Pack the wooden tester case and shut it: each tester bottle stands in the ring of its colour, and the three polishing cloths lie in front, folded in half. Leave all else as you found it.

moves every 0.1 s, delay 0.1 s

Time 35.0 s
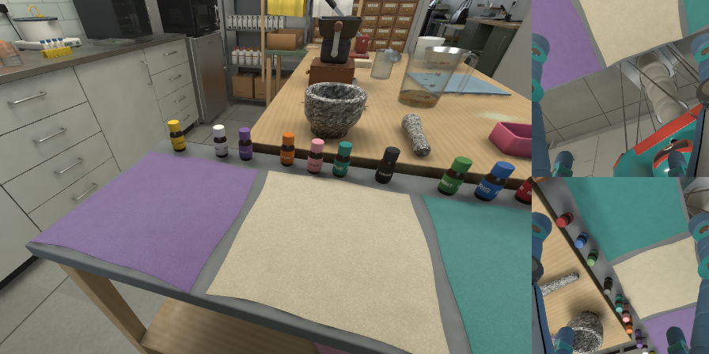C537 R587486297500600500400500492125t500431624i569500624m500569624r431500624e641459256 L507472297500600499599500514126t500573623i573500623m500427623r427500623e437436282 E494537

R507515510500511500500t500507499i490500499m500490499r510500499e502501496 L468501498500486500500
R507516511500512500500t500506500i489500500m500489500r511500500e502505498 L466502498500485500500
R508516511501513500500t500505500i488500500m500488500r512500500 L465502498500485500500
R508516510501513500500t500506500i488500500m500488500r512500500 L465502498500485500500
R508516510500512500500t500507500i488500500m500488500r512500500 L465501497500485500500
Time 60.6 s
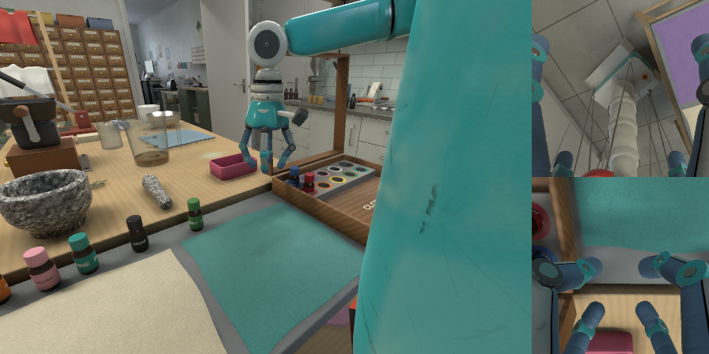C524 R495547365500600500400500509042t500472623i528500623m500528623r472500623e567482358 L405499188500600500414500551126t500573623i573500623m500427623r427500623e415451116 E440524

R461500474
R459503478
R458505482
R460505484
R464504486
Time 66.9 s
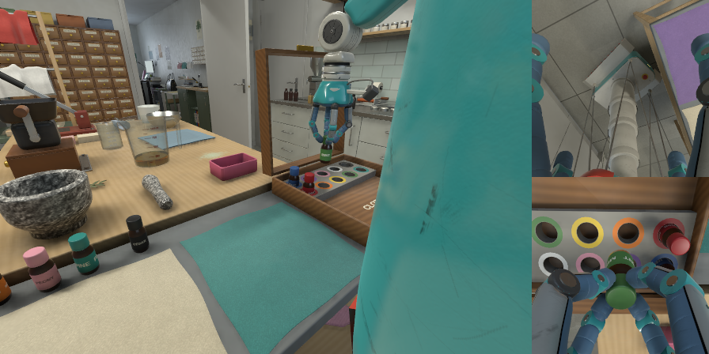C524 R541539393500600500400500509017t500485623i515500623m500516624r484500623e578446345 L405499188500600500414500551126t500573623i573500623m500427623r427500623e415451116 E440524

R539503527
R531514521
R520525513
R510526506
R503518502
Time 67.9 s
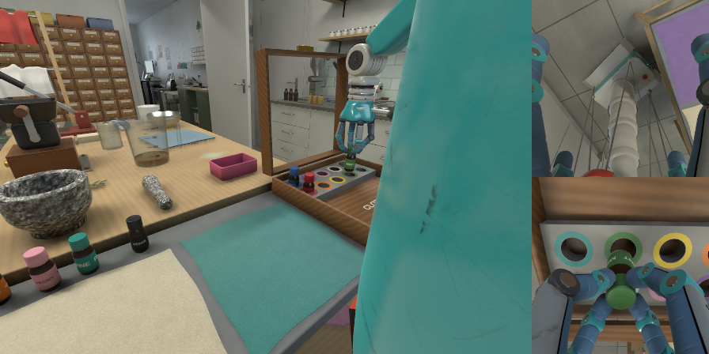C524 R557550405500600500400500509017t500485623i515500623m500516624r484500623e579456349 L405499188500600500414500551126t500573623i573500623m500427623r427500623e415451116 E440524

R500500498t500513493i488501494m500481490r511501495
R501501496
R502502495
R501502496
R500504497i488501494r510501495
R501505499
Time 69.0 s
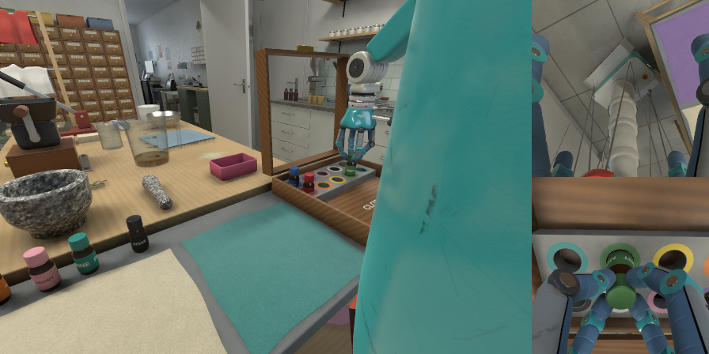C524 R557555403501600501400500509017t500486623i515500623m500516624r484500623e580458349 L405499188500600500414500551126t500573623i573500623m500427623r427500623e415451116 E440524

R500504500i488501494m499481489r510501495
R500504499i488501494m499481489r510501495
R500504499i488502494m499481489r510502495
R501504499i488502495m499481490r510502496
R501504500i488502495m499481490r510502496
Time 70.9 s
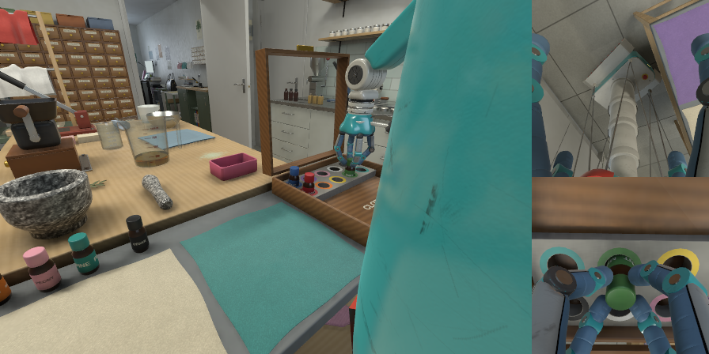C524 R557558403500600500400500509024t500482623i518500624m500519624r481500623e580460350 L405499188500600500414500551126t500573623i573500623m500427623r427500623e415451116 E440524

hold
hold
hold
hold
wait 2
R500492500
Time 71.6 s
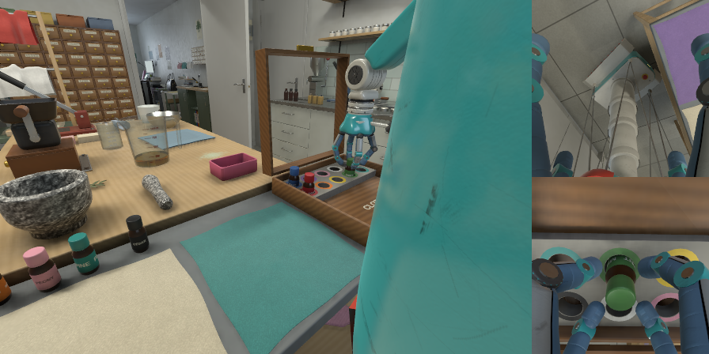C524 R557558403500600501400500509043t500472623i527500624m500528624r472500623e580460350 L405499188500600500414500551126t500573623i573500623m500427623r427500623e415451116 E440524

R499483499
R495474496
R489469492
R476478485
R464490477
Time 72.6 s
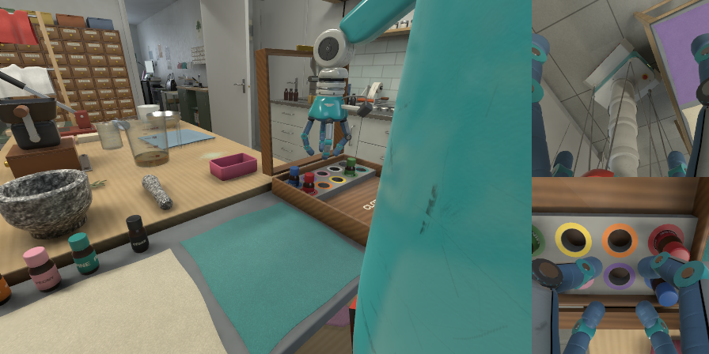C524 R531546386500600500400500509043t500472623i527500624m500528624r472500623e578452348 L405499188500600500414500551126t500573623i573500623m500427623r427500623e415451116 E440524

R460499474499499500500
R459499474
R459499474
R459499475
R459498475
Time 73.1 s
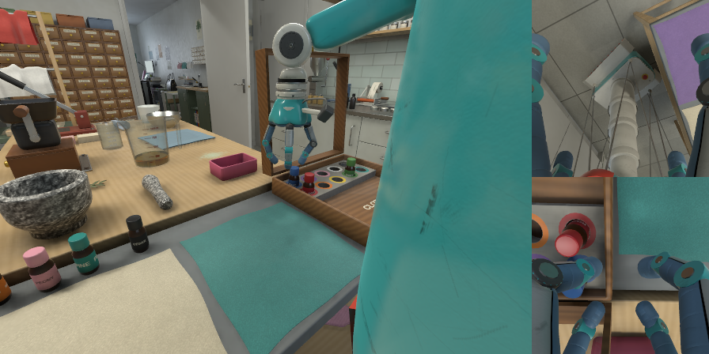C524 R509546372500600500400500508043t500472623i527500624m500528624r472500623e576467353 L405499188500600500414500551126t500573623i573500623m500427623r427500623e415451116 E440524

R459498474
R459499474
R459499475500500501500
R459499475
R460499474
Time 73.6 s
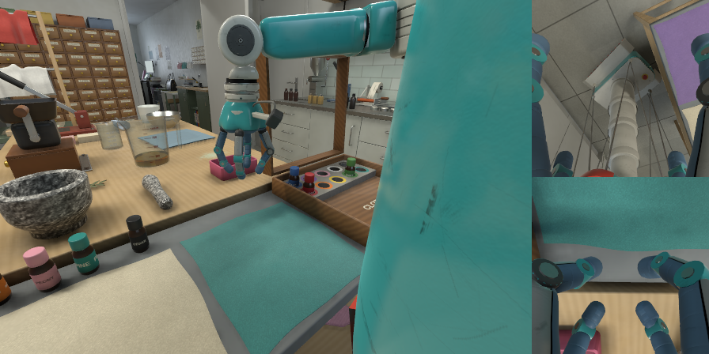C524 R486546358500600500400500508043t500472623i527500624m500528624r472500623e561486359 L405499188500600500414500551126t500573623i573500623m500427623r427500623e415451116 E440524

R460499474
R459499475
R459501476
R458503476
R459505478
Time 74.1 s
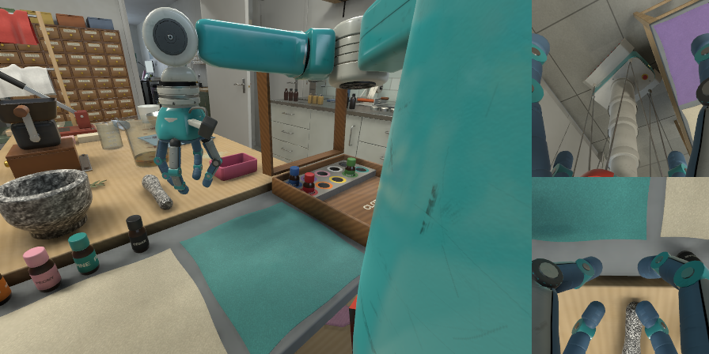C524 R463547345500600500400500508043t500472623i527500624m500528624r472500623e537498359 L405499188500600500414500551126t500573623i573500623m500427623r427500623e415451116 E440524

R461505480
R464505482
R473504486
R483502491
R492500495
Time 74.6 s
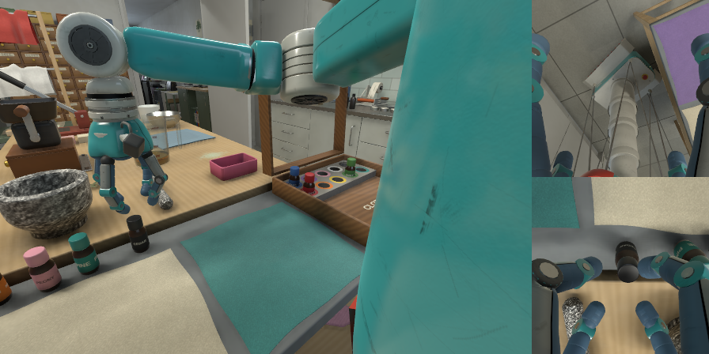C524 R445550335500600500400500508043t500472623i527500624m500528624r472500623e516503353 L405499188500600500414500551126t500573623i573500623m500427623r427500623e416451116 E440524

hold
hold
hold
R501502501
R500505501
R500510501
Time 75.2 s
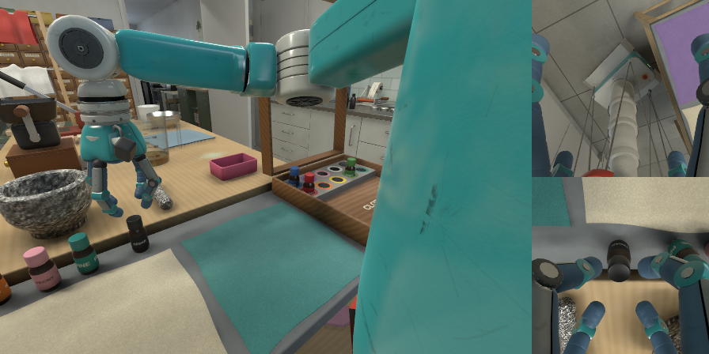C524 R444551335500600500400500508043t500472623i527500624m500528624r472500623e514503352 L405499188500600500414500551126t500573623i573500623m500427623r427500623e415451116 E440524

R500514501
R500516501
R500515500
R501512500
R501508500
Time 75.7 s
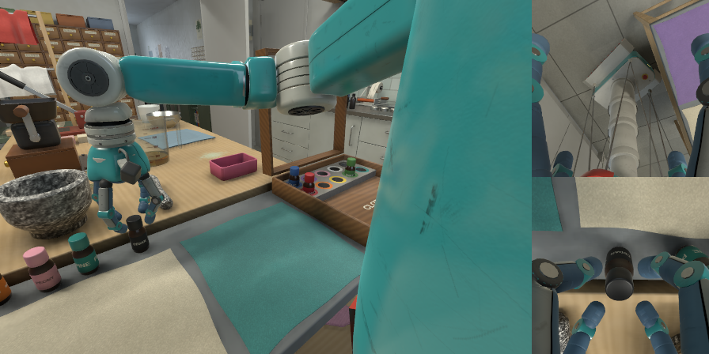C524 R443559335500600500400500508043t500472623i527500624m500528624r472500623e514507351 L405499188500600500414500551126t500573623i573500623m500427623r427500623e415451116 E440524

hold
hold
Rt500505500i494500500m500494500r505500500
Rt500506500m500493500
Rt500506500i494500500r506500500
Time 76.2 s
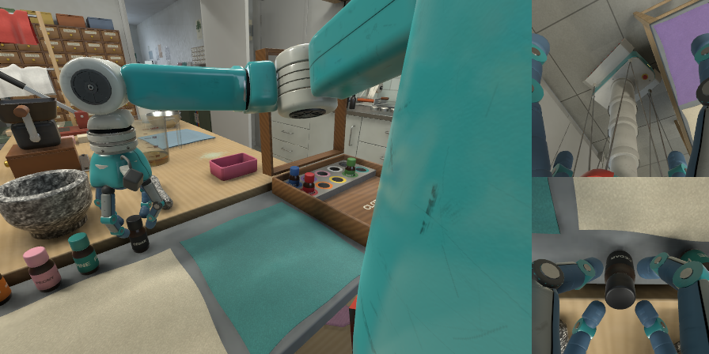C524 R443561335500600500400500508038t500474624i525500624m500526624r474500623e514508350 L405499188500600500414500551126t500573623i573500623m500427623r427500623e415451116 E440524

Rt500506500i493500499m500493499r506500500
Rt500506499i493500499m500493499r506500499
Rt500506500i494500500m500494500r506500500
Rt500505500i495500500m500494500r505500500
Rt500501500i495500500m500497500r505500500
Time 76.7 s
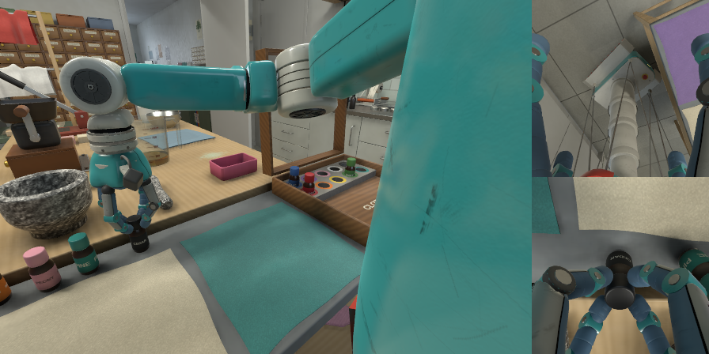C524 R443561335500600500400500508021t500483623i517500624m500517624r482500623e514508350 L405499188500600500414500551126t500573623i573500623m500427623r427500623e415451116 E440524

R501499499499500500500t500503499i496500498m500495498r504500499
Rt500508496i488500494m500488494r511500495
Rt500513493i482500489m500481489r518500490
Rt500515492i480500488m500479488r520500488
hold
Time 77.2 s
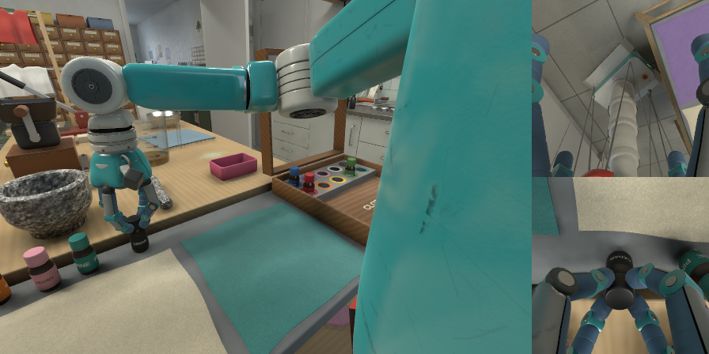C524 R443561335500600499400500508017t500485623i515500623m500515623r484500623e515508350 L405499188500600500414500551126t500573623i573500623m500427623r427500623e415451116 E440524

Rt500513493i481500489m500480489
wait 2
R500491500
R500482500
R500471500e499484506
R503463500
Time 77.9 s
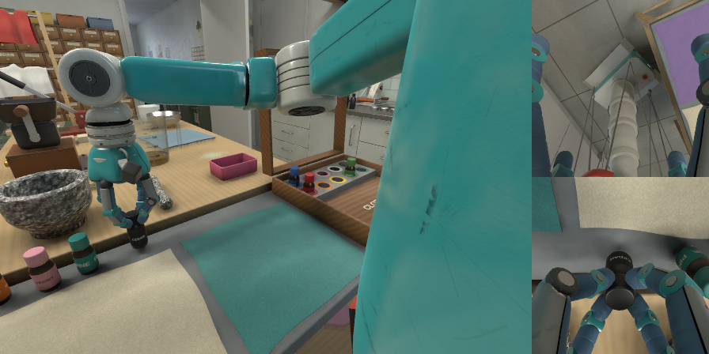C524 R443557335500600499400500508017t500485623i514500623m500515623r484500623e514507351 L405499188500600500414500551126t500573623i573500623m500427623r427500623e415451116 E440524

R512459503
R523463505
R535477508
R544490510
R548495511
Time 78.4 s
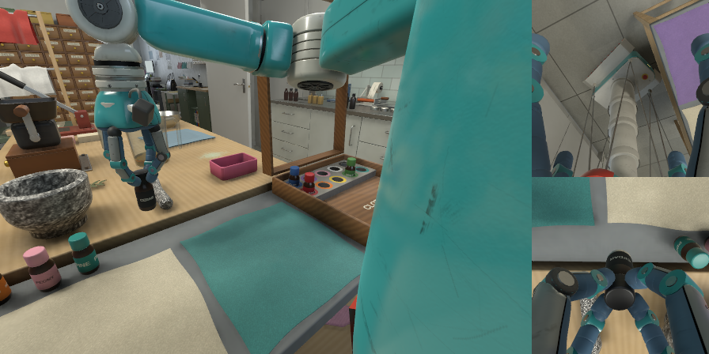C524 R452540337499600499400500508017t500485623i514500623m500515623r484500623e522497356 L405499188500600500414500551126t500573623i573500623m500427623r427500623e415451116 E440524

R548496513
R545497518
R543498522
R541498526
R539498529
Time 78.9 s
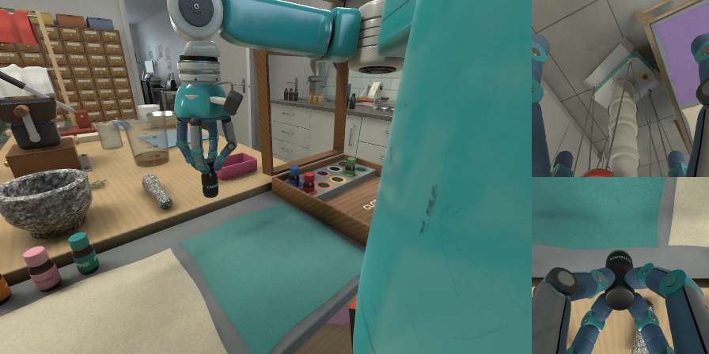C524 R477539347499600499400500508017t500485623i514500623m500515623r484500623e548490361 L405499188500600500414500551126t500573623i573500623m500427623r427500623e415451116 E440524

R539499529
R539499529
R539499529501500499500
R539499529
R539499529
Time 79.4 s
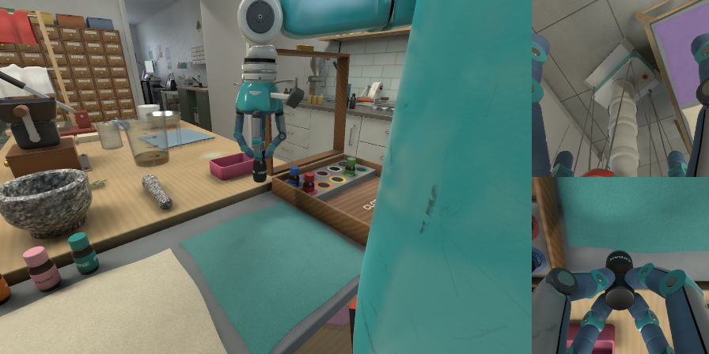C524 R498539363500600499400500508017t500485623i514500623m500515623r484500623e570475357 L405499188500600500414500551126t500573623i573500623m500427623r427500623e415451116 E440524

R539499529
R539499529
R539499530
R539499530
R539499531
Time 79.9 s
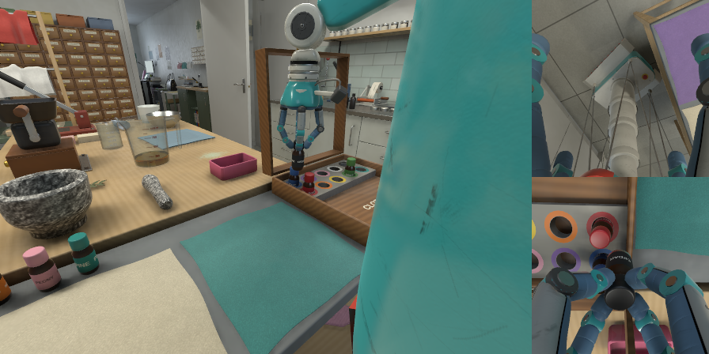C524 R519539379500600499400500508017t500485623i514500623m500515623r484500623e577455349 L405499188500600500414500551126t500573623i573500623m500427623r427500623e415451116 E440524

R537499533
R535499535
R533499536
R533499536
R533499536501500500500
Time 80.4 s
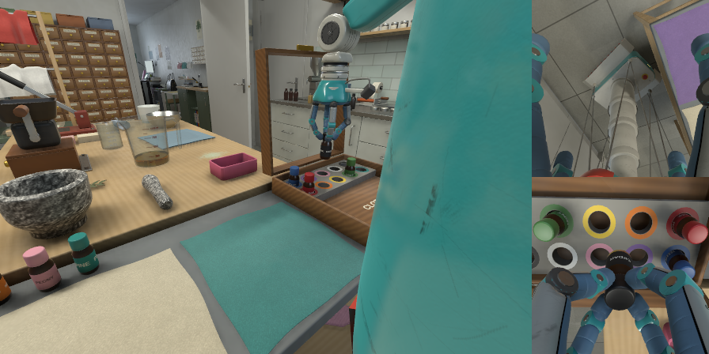C524 R538539397500600499400500508017t500485623i514500623m500515623r484500623e578451347 L405499188500600500414500551126t500573623i573500623m500427623r427500623e415451116 E440524

R533499536
R532500537
R531503536
R524514527
R516525517
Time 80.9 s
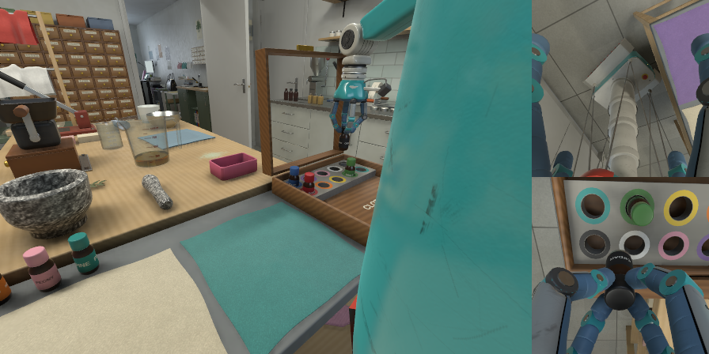C524 R556539417499600499400499508017t500485623i514500623m500515623r484500623e578464352 L405499188500600500414500551126t500573623i573500623m500427623r427500623e415451116 E440524

R508525508
R503518502
R501508500
hold
Ri482499490r519499489
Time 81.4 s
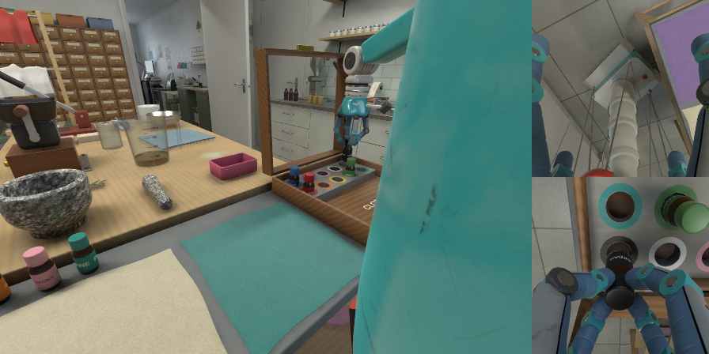C524 R560550421499600499400500508017t500485623i514500623m500515623r484500623e576476354 L405499188500600500414500551126t500573623i573500623m500427623r427500623e415451116 E440524

hold
hold
R500501499
R501503498
R501504498
R500504499
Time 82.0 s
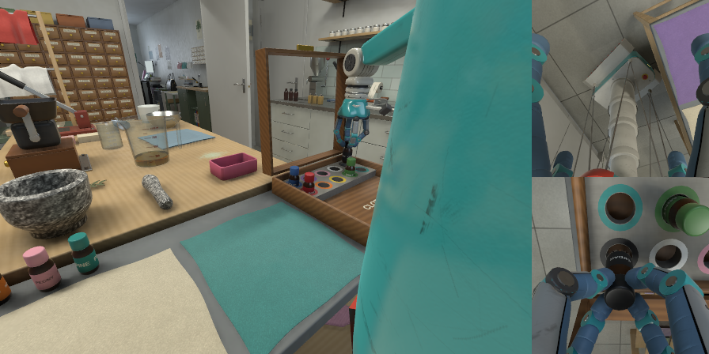C524 R560551421500600499400500508017t500485623i515500623m500515623r484500623e577476354 L405499188500600500414500551126t500573623i573500623m500427623r427500623e415451116 E440524

R500505499
R500505500
R501505500
R501504500
R501504499
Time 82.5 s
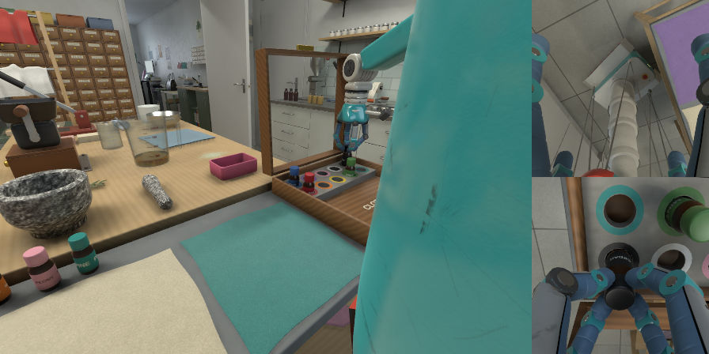C524 R560554421500600499400500508017t500485623i515500623m500515623r484500623e576478354 L405499188500600500414500551126t500573623i573500623m500427623r427500623e415451116 E440524

R500504499
R500505500
R500505500
R500504499
R501503499
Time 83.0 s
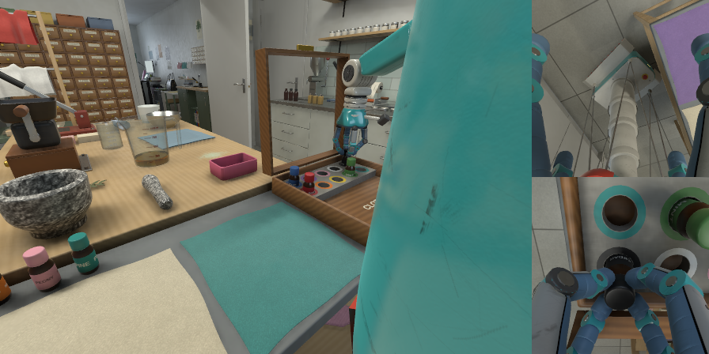C524 R560558421500600499400500508017t500485623i515500623m500515623r484500623e576480355 L405499188500600500414500551126t500573623i573500623m500427623r427500623e415451116 E440524

R501503500
R500505500
R500499500
hold
hold
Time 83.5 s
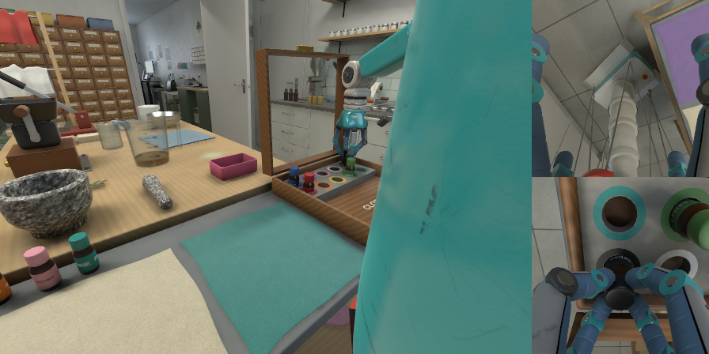C524 R560558421500600499400500508017t500485623i515500623m500515623r484500623e576480355 L405499188500600500414500551126t500573623i573500623m500427623r427500623e415451116 E440524

hold
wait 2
Rt500509495i488499494m500487493r513499493
Rt500502499i497500499m500497499r503500499
Rt500499500i501500500m500501500r499500500
Rt500498500i502500500m500502500r498500500
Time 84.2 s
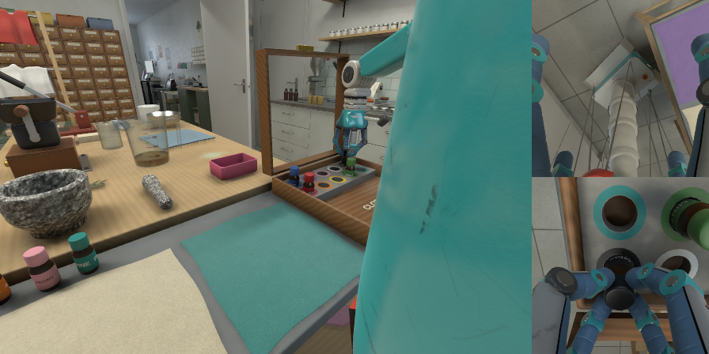C524 R560558421500600499400500508019t500484623i516500623m500516623r483500623e576480355 L405499188500600500414500551126t500573623i573500623m500427623r427500623e415451116 E440524

Rt500497500i503500500m500503500r497500500
Rt500495500i506500500m500506500r495500500
Rt500490500i511500500m500511500r490500500
Rt500492500m500509500r492500500
hold
Ri503500500
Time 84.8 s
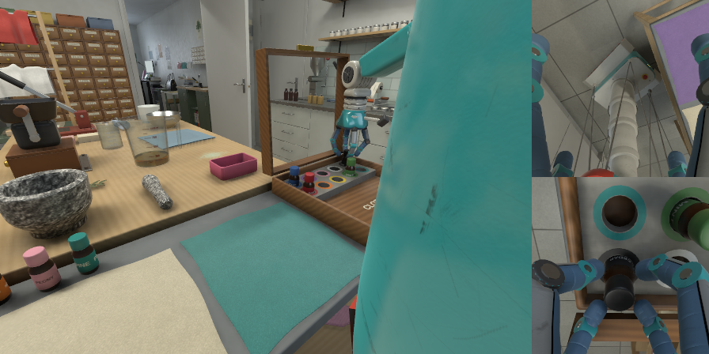C524 R560558421500600499400500508039t500473623i526500623m500526623r474500623e576480355 L405499188500600500414500551126t500573623i573500623m500427623r427500623e415451116 E440524

hold
hold
R501491500
R500483499r499500500
R496473495
R491469490
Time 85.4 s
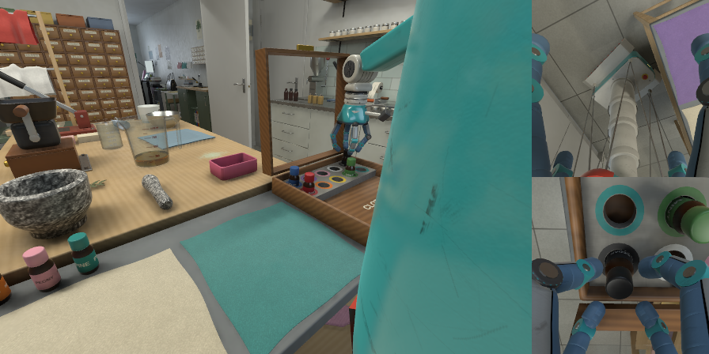C524 R560554421500600499400500508042t500473623i528500623m500528623r472500623e576478354 L405499188500600500414500551126t500573623i573500623m500427623r427500623e415451116 E440524

R480477480
R470491469
R467498464
R466499464
R465499465
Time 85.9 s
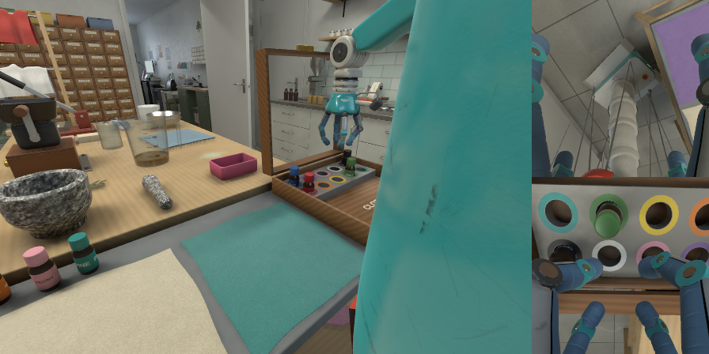C524 R544546405500600500400500508042t500473623i528500623m500528623r472500623e579460350 L405499188500600500414500551126t500573623i573500623m500427623r427500623e415451116 E440524

R466499465
R466498465
R465498465
R466498465
R465499465499500501500
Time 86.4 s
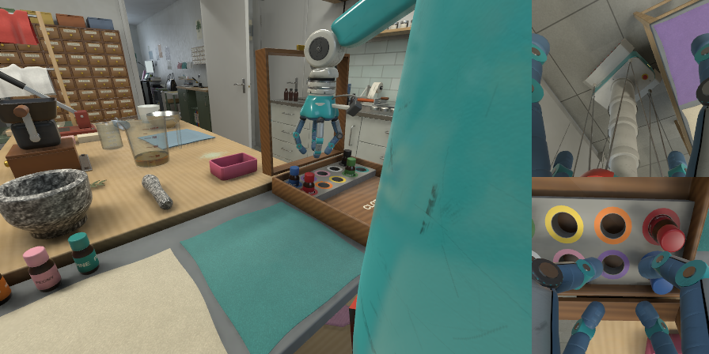C524 R527546388500600500400500508042t500473623i528500623m500528623r472500623e578457350 L405499188500600500414500551126t500573623i573500623m500427623r427500623e415451116 E440524

R464499468
R462499470
R460499472
R460499473
R460498474
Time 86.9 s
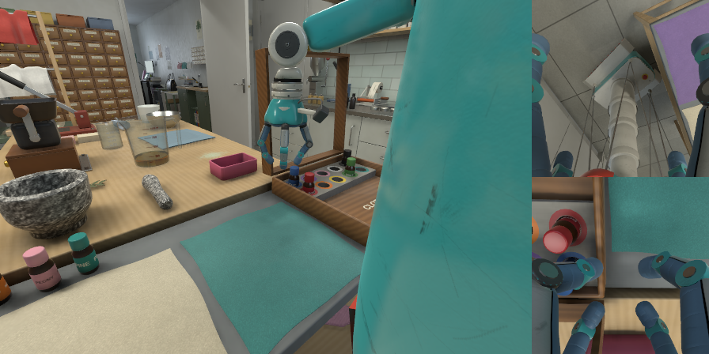C524 R506546371500600500400500508042t500473623i528500623m500528623r472500623e575470354 L405499188500600500414500551126t500573623i573500623m500427623r427500623e415451116 E440524

R460498473
R459499473e466529510
R460499473e462526508
R460499474
R460499474
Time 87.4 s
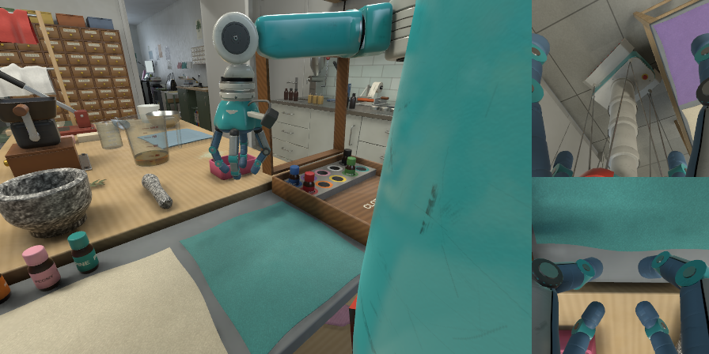C524 R484545357500600500400500508042t500473623i528500623m500528623r472500623e559487360 L405498188500600500414500551126t500573623i573500623m500427623r427500623e415451116 E440524

R460499473
R459499473
R459499473
R460499473
R460499474
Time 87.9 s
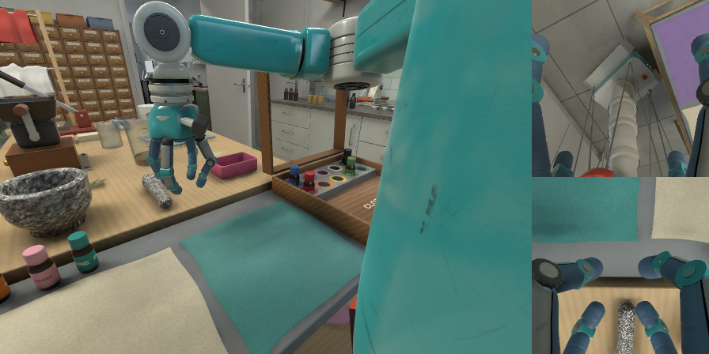C524 R460546340500600500400500508042t500473623i528500623m500528623r472500623e530499358 L405498188500600500414500551126t500573623i573500623m500427623r427500623e415451116 E440524

R459500474
R459503475
R459505476
R461505478
R465505480
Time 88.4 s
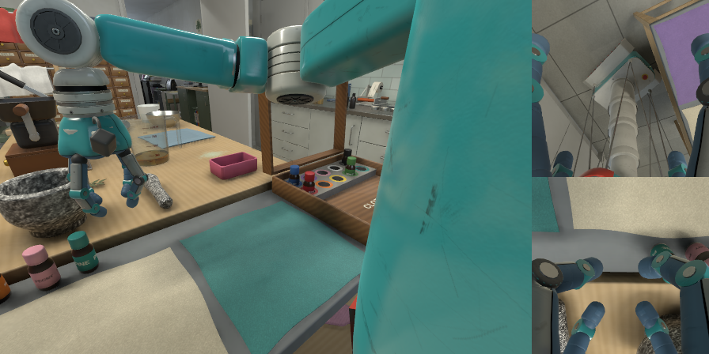C524 R439548328500600500400500508042t500473623i528500623m500528623r472500623e510502351 L405498188500600500414500551126t500573623i573500623m500427623r427500623e415451116 E440524

R474504485
R483502490
R493500495
R499499498
hold
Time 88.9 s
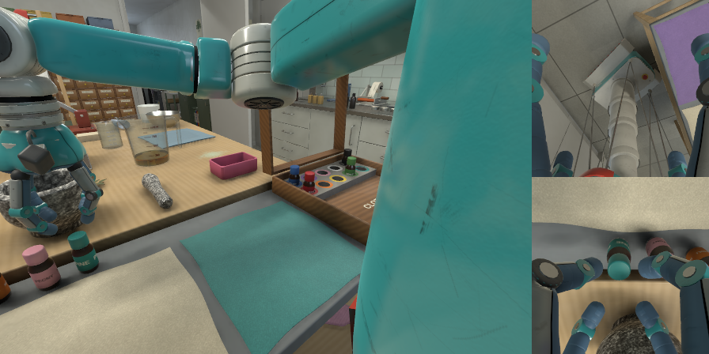C524 R429550322500600500400500508042t500473623i528500623m500528623r472500623e498503343 L405498188500600500414500551126t500573623i573500623m500427623r427500623e415451116 E440524

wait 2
R501502500
R501505501
R500510501
R500514500
R500516500
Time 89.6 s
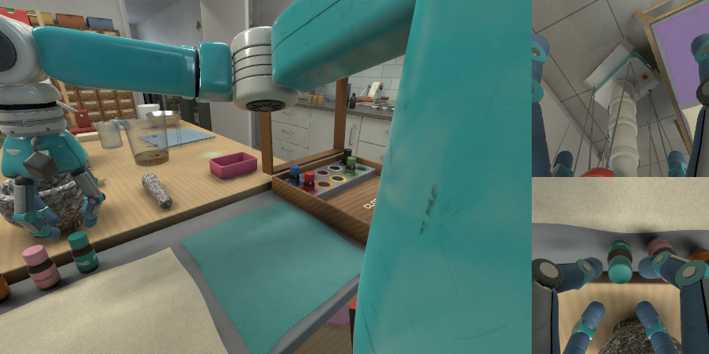C524 R429552323500600500400500508042t500473623i528500623m500528623r472500623e499505343 L405498188500600500414500551126t500573623i573500623m500427623r427500623e415451116 E440524

R501515500
R501511499
R501507499
hold
R500500500
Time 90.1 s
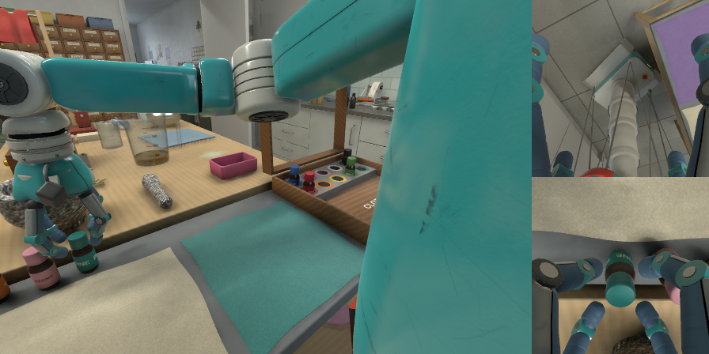C524 R429560323500600500400500508042t500473623i528500623m500528623r472500623e499508341 L405498188500600500414500551126t500573623i573500623m500427623r427500623e415451116 E440524

Rt500504500i496500500m500495500r504500500
Rt500505500i495500500m500494500r505500500
Rt500505500i495500500r505500500
Rt500505500i495500500m500494500r505500500
Rt500505500i495500500m500494500r505500500
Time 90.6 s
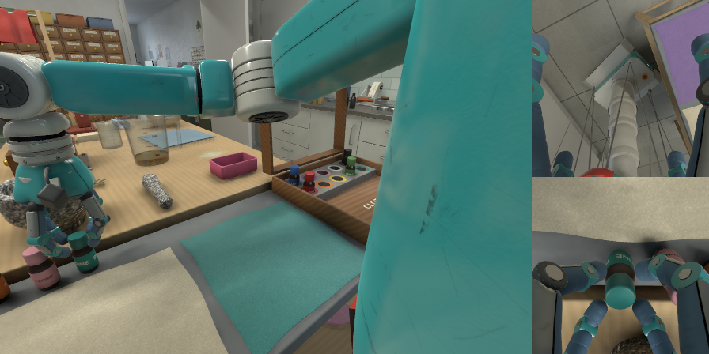C524 R429560323500600500400500508033t500477623i524500623m500523623r476500623e499508341 L405498188500600500414500551126t500573623i573500623m500427623r427500623e415451116 E440524

Rt500505500i495500500m500494500r505500500
Rt500505500i495500500m500494500r505500500
Rt500505500i495500500m500494500r505500500
Rt500501500i495500500r505500500
Ri494500500m500499499r505500500
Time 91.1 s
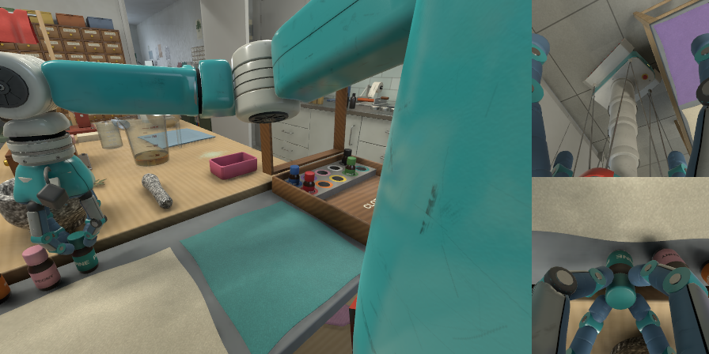C524 R428560323500600500400500508020t500483624i517500624m500516625r483500624e499508341 L405498188500600500414500551126t500573623i573500623m500427623r427500623e415451116 E440524

Rt500504498i495500498m500493497r504500498
Rt500510496i488500494m500486493r511500494
Rt500515493i482500489m500479489r518500490
Rt500515492i480500488m500478487r520500489
hold
hold
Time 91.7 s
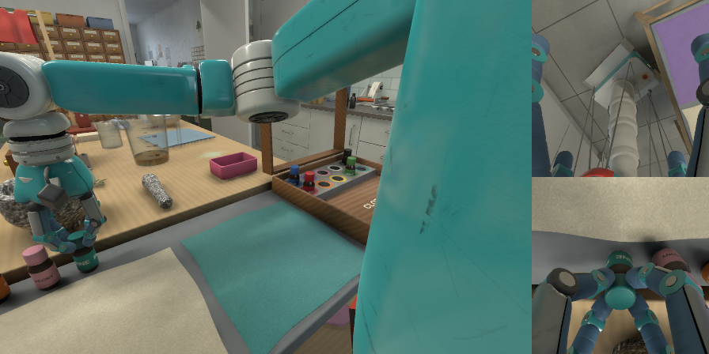C524 R429560323500600500400500508017t500485623i515500623m500515624r485500623e499508341 L405498188500600500414500551126t500573623i573500623m500427623r427500623e415451116 E440524

R501491499r519500489
R501482499
R501471500
R502463501
R510460503
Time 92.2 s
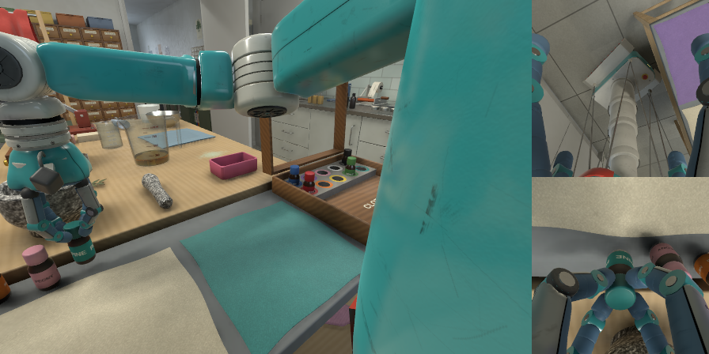C524 R429554323500600500400500508017t500485623i515500623m500515624r485500623e499505342 L405498188500600500414500551126t500573623i573500623m500427623r427500623e415451116 E440524

R521463506
R534476509e526489519
R543489512
R547496514e543492522
R547497514500500499500e544486521
